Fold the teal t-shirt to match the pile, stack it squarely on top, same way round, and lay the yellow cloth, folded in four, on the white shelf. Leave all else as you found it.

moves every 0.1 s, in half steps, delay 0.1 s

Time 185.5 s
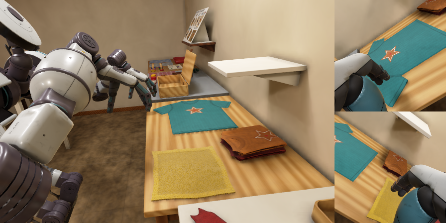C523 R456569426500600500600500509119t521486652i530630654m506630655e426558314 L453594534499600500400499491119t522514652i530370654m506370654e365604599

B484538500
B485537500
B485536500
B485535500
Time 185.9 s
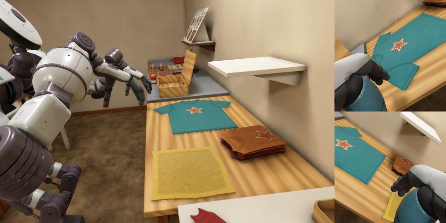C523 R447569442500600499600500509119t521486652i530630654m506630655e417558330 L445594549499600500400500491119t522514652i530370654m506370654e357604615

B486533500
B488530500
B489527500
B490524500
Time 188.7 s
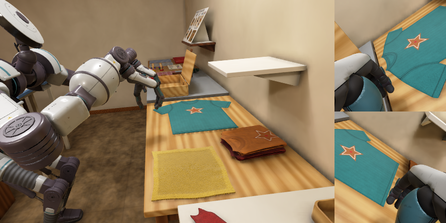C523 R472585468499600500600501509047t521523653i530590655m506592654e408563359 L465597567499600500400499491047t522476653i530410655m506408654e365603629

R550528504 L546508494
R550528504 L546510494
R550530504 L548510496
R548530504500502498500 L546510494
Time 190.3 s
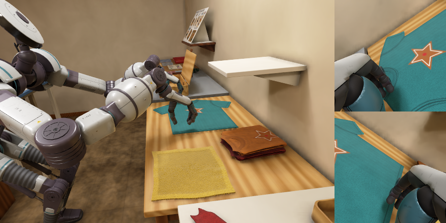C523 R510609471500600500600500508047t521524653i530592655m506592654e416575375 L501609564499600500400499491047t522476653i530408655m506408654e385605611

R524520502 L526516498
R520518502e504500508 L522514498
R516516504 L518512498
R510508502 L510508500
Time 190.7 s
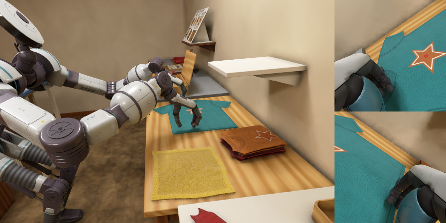C523 R515613472500600500600500508047t521524653i530592655m506592654e418576378 L507613563499600500400499491047t522476653i530408655m506408654e387606608

hold
hold
R500498498
hold
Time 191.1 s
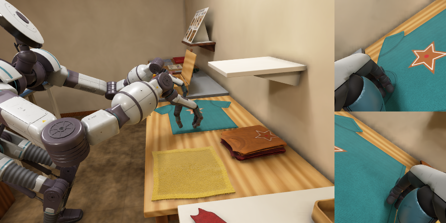C523 R515614472500600500600500508047t521524653i530592655m506592654e418576378 L507614563500600500400500491047t522476653i530408655m506408654e388606607

hold
R500504500 L500504500
R500512500 L500512500
R500518500 L500518500
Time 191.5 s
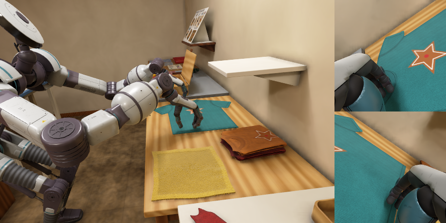C523 R515614472500600500600500508047t521524653i530592655m506592654e418576378 L507614563500600500400500491047t522476653i530408655m506408654e388606607

R500520500 L502520500
R500516500 L500516500
R500512500 L500512500
R500508500 L500508500
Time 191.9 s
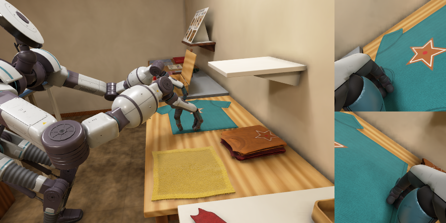C523 R516618472500600500600500508047t521524653i530592655m506592654e417578378 L507618563500600500400500491047t522476653i530408655m506408654e387608607

R500510500 L500508500
L500508500
L502508500
R500510500 L502508500
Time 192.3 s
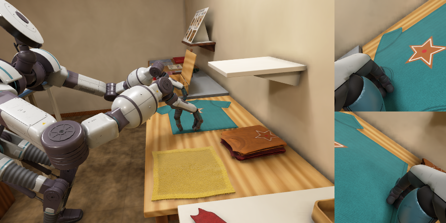C523 R516618472500600500600500508047t521524653i530592655m506591654e417579378 L507619563500600500400500491047t522476653i530408655m506408654e386609607

Ri500500499m500501500 L502510500
L500510500
hold
Ri501499500 Lm500499500
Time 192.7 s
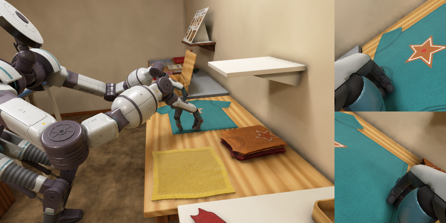C523 R515618472500600500600500508047t521524653i530592654m506592654e417579378 L507620563500600500400500491047t522476653i530408655m506409654e386609607

R500510500 L502510500
Li500501499
Ri500499501
hold
Li501500500
Rm499500501
R500512500 Lt500501500
hold
Rt500501500i500498500m500499500 Lt500498500i499502500m500502500
Rt501505499i500495499m501498499 Lt500494499m500501500
Rt501509499i500493499m501497499 Lt501488498i499506499m500503499
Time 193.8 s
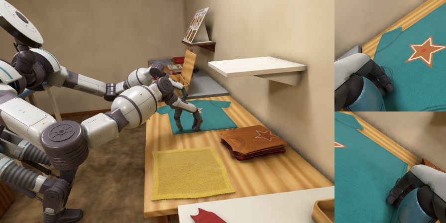C523 R515618472501600500600499508047t521524653i530591655m505592655e417579378 L507620563500600500400500491047t521476653i530409654m506408654e386609606

Rt501509499i500493499m500497499 L502510502t501483497i500509499m500505499
Rt501512498i500492498m500496499 L502510502t502481496i500512498m500507499
Rt501511498i500492498m500495499 Lm500506499
Rt501512497i500491498m500495499 L500508500t500491499i500508499m500505500
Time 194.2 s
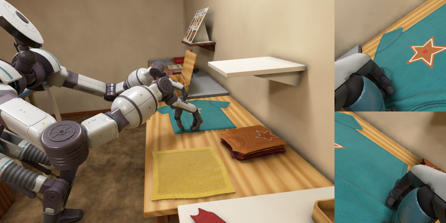C523 R515618472501600500600499508032t522533652i530584654m506588653e417579378 L507620563500600500400500491024t523460650i530417653m506414653e386609606

Rt500507499m500496500 L500508500t499499501i500503500m500503500
R500510500t500502500i500497500 L500508500t499504502i500500501m500501501
Rt499497501i500500501m500499501 L500510500t499506502m500501501
Rt499495502i500502502 Lt499506502i500498501
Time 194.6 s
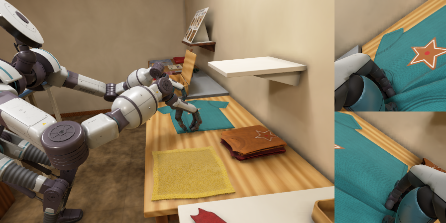C523 R515619472501600500600499508015t523544650i530577652m506582652e417579378 L508621563501600500400501491012t523454650i530423652m506419652e385609607

Rt499494502m500500501 Lt499505502i500497501
R502512500i500503501 Lt499505501m500500501
Rt500495501i500504501m500501501 Lt500506501i500496501m500498501
Rt500493501i500506501m500502501 Lt500509501i500495501m500497501
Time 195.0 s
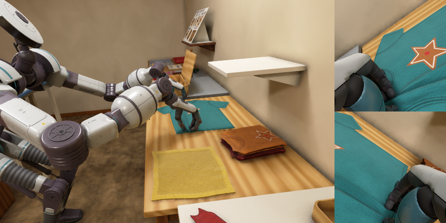C523 R515618472501600500600499508019t522540652i530577653m506582653e417579378 L507620563501600500400501491017t522458652i529422653m506420653e385609606

R500512498t500493502i500506501 Li500495501m500496501
Rt500493502i500507501 Lt500508501i500495501
Rt499494501i500506501m500502501 Lt499507502i501495502m500496502
Rt500499501i500502501m500501501 Lt500502501i500496501m500498501
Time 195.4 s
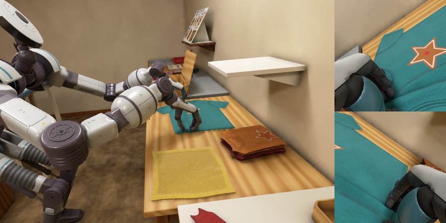C523 R515618472501600500600499508026t522535652i530581654m506583654e417579378 L507620563501600500400501491025t522464652i529419653m506418654e385609606

Rt500504500i500498500m500499500 L500512500t500496500i500500501m499500500
R502512500t501508498i500495499m500498499 L500512500t501490498i500504499m500503499
Rt501510498i500494499m500497499 Lt501489498i500506499m500504499
Rt501512497i500492498m500496499 Lt501486497i500509498m500505499
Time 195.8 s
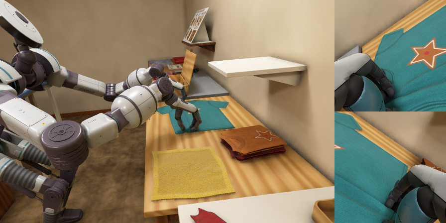C523 R515618472500600500600500508022t522539652i530580654m506582654e417579378 L507620563501600500400501491022t522461652i530419654m506418654e385609607

Rt501511497i500492498m500496499 Lt501489497i500508498m500504499
Rt501514495i500490497m500494498 Lt501487496i500510497m500506499
Rt501510497m500496499 Li500507498
R500510500t501509497i500493498m500496499 Lt500491497i500507498m500504499
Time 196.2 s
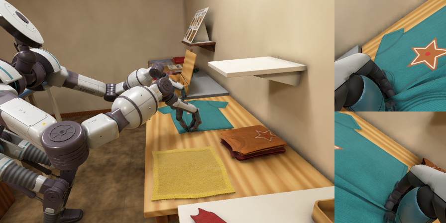C523 R516619472500600500600499508004t523550649i530573652m506577652e417579378 L507621563501600500400501491004t523449649i530427652m506424652e385610607

Rt501509497m500497500 L500508500m500503499
Lt500492498m500503500
Rt500507498 L500510500t500494498i500506499
R500512500t500509497i499491498m500497500 Lt500490497i500509498m500504500
hold
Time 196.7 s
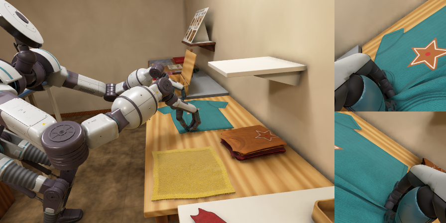C523 R516619472501600500600499508000t523553649i530572652m506573652e417579378 L507621563501600500400501491002t523449650i530427652m506426653e385609607

Rt501511496i500490497m500497499 Lt500487496i500511497m500505499
R500512498t501512496i500489497m500497499 Lt501487495
Rt501513496 Lt501486494i499512496m501505498
Rm500497499 Lt500485494m501506498
Rt501514495i500488496m500496499 Li499513496
Ri500487496
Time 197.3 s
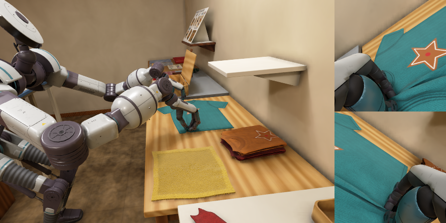C523 R516618472501600501600499508000t523553650i530572653m506571652e417579378 L507620563501600500400501491000t524449650i529428653m506428653e385610607

Rm500496499 L502510502
R500512500t501514494 Lt501484494m500505498
R500512500t501515494i499487495m500496499 Li500513495
L500512502t501483494
Lm500505498
Rt501516494
Ri499486495m501496499 Li500514495
Lm500505498
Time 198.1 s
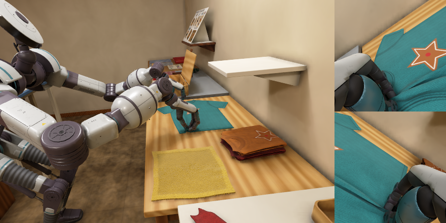C523 R516618472501600501600499508000t523553651i530571654m506569653e417579378 L507620563501600500400501491000t524449651i529428654m506430653e385609607

hold
Rm500495498 Lt500483493
hold
R500508498t502517493 L500508500500500502500m501505498
R500500498 L500500500
R500490498498500500500i500485495 L500490500500500500500
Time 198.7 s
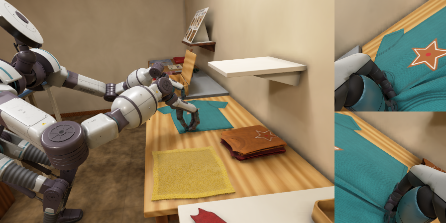C523 R515618472501600501600499508000t522553651i529571654m506569653e417579378 L507620563501600500400501491000t524449651i530428654m506430653e385609607

R500478498 L498478500
R498468500500500498500 L496468500
R494464500m500495498 L496464500500500498500t500482493
R494464500500498498500 L494464500
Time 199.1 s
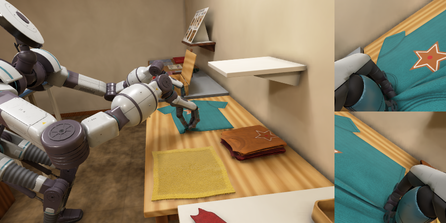C523 R515614472501600500600499508000t523552651i529570654m506569653e417577378 L507616563501600500400501491000t524449651i530428654m506430653e386608607

R494462500i500485494 L494464500500500498500
R492462500500500496500 L492460500502500496500
R488460500500500492500e498482486 L488458500502500494500
R486458498500500492500t501518493e496480484 L484458500500500492500
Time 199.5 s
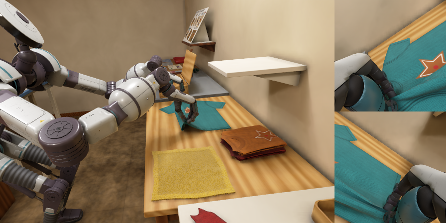C523 R514606471503600500600497509000t523552651i530570654m506568653e417575377 L506608563503600500400503491000t524449651i530428654m506430653e387606608

R482456496500500492500 L482458498500500490500i499515495
R480458498500500492500 L480458500500500492500
R476460498500500492500 L476462500500500492500m500506498
R476462498502500492500 L476462498502500492500
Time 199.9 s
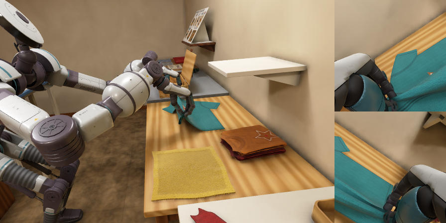C523 R510597471510599500599490509000t523552651i531570654m506568653e416571373 L502599563510600501401510491000t524449651i529429654m506430653e386605611

R474464498502500494500 L474464498502500494500
R474466496500500494500 L474464498500500494500t501481492i500515494
R476468498500500494500e494484484 L474468500500500494500
R478470498500500494500 L476474500500500494500e490494516
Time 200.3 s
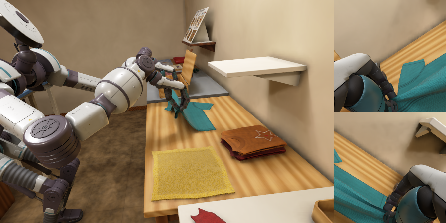C523 R505589470516599501598484509000t523552651i531570654m506568653e414570369 L497591563516599501402516491000t524449652i529429654m506431653e383604613

R480474498500500496500 L478478498500500496500e492492514
R482482498500500496500 L484482498500500496500
R490492500 L492490500
hold
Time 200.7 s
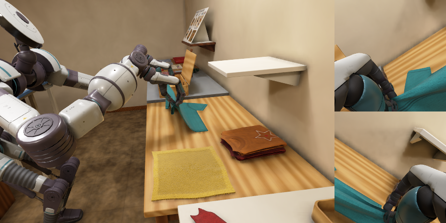C523 R500583470520598501598480509000t523552651i531570654m506568653e413567367 L493585562520598502402520491000t524449652i530429654m506431653e381603616

hold
hold
hold
hold
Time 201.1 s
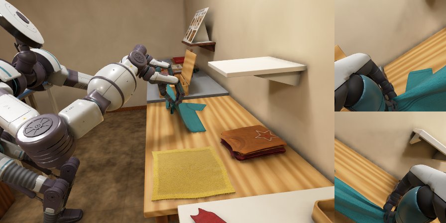C523 R500583470520598501598480509000t523552651i531570654m506568653e413567367 L492585562520598502402520491000t524449652i530429654m506431653e381603616

hold
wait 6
R494486498500500498500 L494486498500500498500
R488470498500500496500 L486470498500500496500
R482458498502500494500 L480458498502500494500
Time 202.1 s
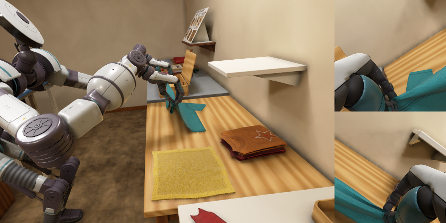C523 R500581470521598501597479509000t523553651i531570654m506568653e413567366 L492583562521598502403521491000t524449652i530429654m506431653e381603616

R480454498502500494500 L480456500502500494500
R480454496500500494500 L478454498500500494500
R478452498500500492500e496476488 L476454498500500494500
R474450498502500492500 L474452496500500494500
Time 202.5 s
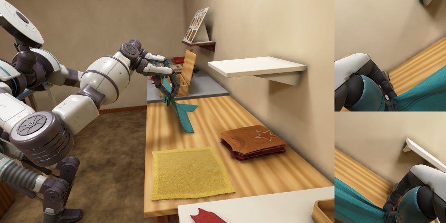C523 R495572469526597502596474509000t523553651i531570654m506568653e412564365 L487573562526597502404526491000t524449651i530429654m506431653e382600618

R470448498500500492500 L472448496502500492500
R470448496500500492500 L470448498502500492500
R470450496502500492500 L468450498500500492500
R468454496502500492500 L466454498500500490500
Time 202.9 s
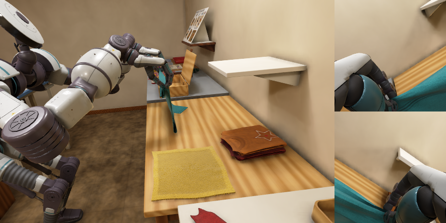C523 R489560469532595503594468509000t523553651i531570654m506568653e411560362 L481562561532595503406532491000t524449651i530429654m506431653e382597619

R466454496500500490500 L464456496502500490500
R462458498500500490500e492480488 L464460496502500492500e496486514
R462464498500500490500e492480486 L462464496500500492500e492486516
R462468496500500492500 L462468498500500492500
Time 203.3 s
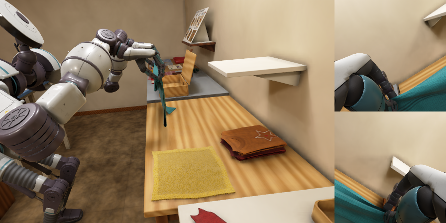C523 R482551468539592504592461508000t523553651i531570654m506568653e410557360 L474553560539592504408539492000t524449651i530429654m506431653e382595622

R462470496502500494500 L462470498502500492500
R462472496502500494500 L460472496502500492500
R460474496500500492500 L460474496500500492500
R460476496500500492500 L460476496500500494500
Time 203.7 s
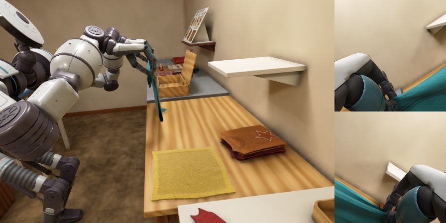C523 R474544467545589504589455508000t523553651i531570654m506568653e408554357 L465546560545589504411545492000t524449651i530429654m506431653e380593625

R460478498500500494500 L460478496500500494500m500505498
R460480496500502494500e494486490 L460482496502500494500
R462482498500500494500e492484488 L462484498502500494500
R464486498500500494500 L464486498500500494500
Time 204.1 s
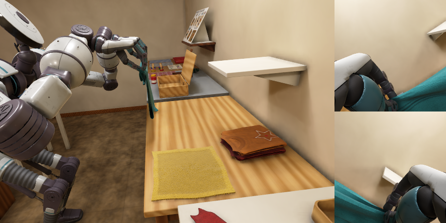C523 R465540467550587504586450508000t523553651i531570654m506568653e406552355 L457542559549587505414550492000t524449651i530429654m506432653e378592626

R464488496500500494500 L466488496500500494500
R468492496500500494500 L468492496500500496500
R470494496500500496500 L470494496500500496500
R474496498500500496500 L474496498500500496500
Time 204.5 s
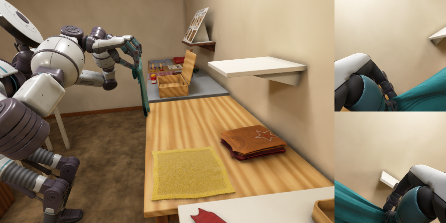C523 R458537466554584505584446508000t523553651i531570654m506568653e405551354 L450539558553584505416553492000t524449651i530429654m506432653e376592628

R478496500 L478498500502500496500
R486498500 L486500500
R496500500500500500500
hold
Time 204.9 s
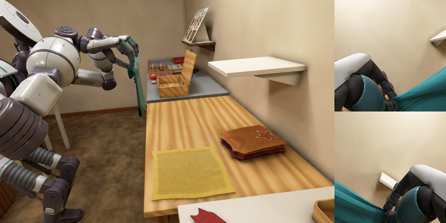C523 R454537466555583505583444508000t523553651i531570654m506568653e404550353 L446539558555583505417556493000t524449651i530429654m506432653e374592629

hold
hold
R498500500
hold
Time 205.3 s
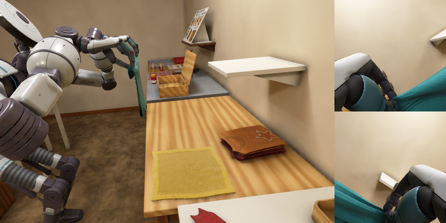C523 R454537466555583505583444508000t523553651i531570654m506568653e404550353 L446539558555583505417555493000t524449651i530429654m506432653e374592629

hold
hold
hold
hold
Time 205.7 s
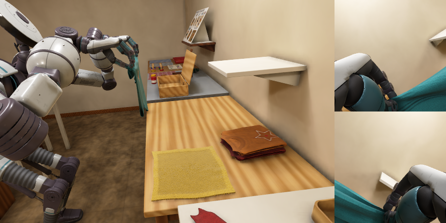C523 R454537466555583505583444508000t523553651i531570654m506568653e404550353 L446539558555583505417555493000t524449651i530429654m506432653e374592629

hold
hold
hold
hold
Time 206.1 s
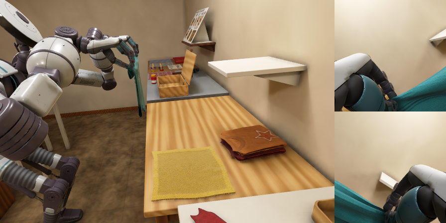C523 R454537466555583505583444508000t523553651i531570654m506568653e404550353 L446539558555583505417555493000t524449651i530429654m506432653e374592629

hold
hold
hold
hold
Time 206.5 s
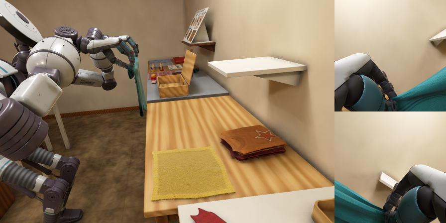C523 R454537466555583505583444508000t523553651i531570654m506568653e404550353 L446539558555583505417555493000t524449651i530429654m506432653e374592629

hold
hold
hold
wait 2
R508508500 L508508500
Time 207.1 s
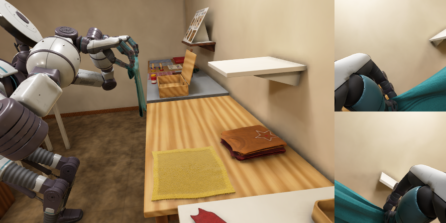C523 R454537466555583505583444508000t523553651i531570654m506568653e404550353 L446539558555583505417555493000t524449651i530429654m506432653e374592629

R516516502500502502500 L514516500498500502500
R520522502 L520522500498500504500
R522524502500500504500e496506494 L522522502500500504500
R522526500 L522524502500500504500
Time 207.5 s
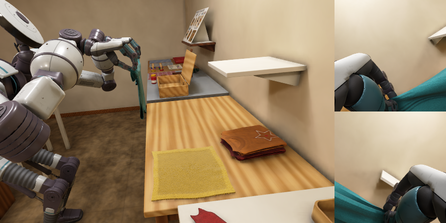C523 R457541466554584505584446507000t523553651i531570654m506568653e404552353 L449542558553584505416554492000t524449651i530429654m506432653e374594629

R522524500500500504500 L522524502
R524526502500500504500 L526526502500500504500
R528530504500500504500 L528530502
R530532502500500504500 L530532502498502504500
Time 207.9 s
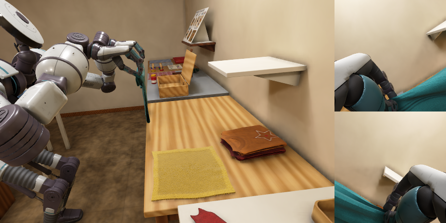C523 R462546466551586505585448507000t523553651i531570654m506568653e404554353 L454548559551586505414551492000t524449651i530429654m506432653e373597628

R530530502500500504500 L530530504498502504500
R530530502500500506500 L530530504500500504500
R532532502500500506500 L532532502500500506500
R534534502498500504500e502510504 L534532502500500506500
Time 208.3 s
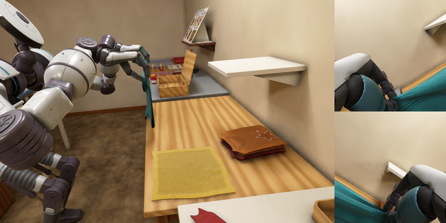C523 R469553467547588504588452507000t523553651i531570654m506568653e404558354 L461555559548588504413548493000t524449651i530429654m506432653e371600627

R534534502498500504500e502508504 L536532502500500506500
R536534502500500506500 L536534502498500504500
R536534502500500506500 L536534504498500504500
R538534504500500506500 L538534504500500506500
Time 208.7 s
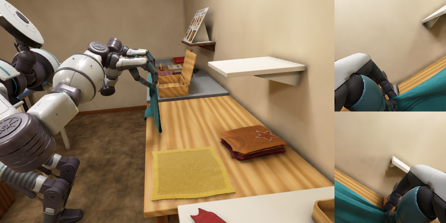C523 R476561467544590504590456507000t523553651i531570654m506568653e405561355 L468563559544590503410544492000t524449651i530429654m506432653e372602625

R538534504500500506500 L538534504500500506500e506502494
R540536502500500506500 L540534504500500506500
R540534502500500506500e506508510 L540534504500500506500
R540534502500500506500 L540534502498500506500
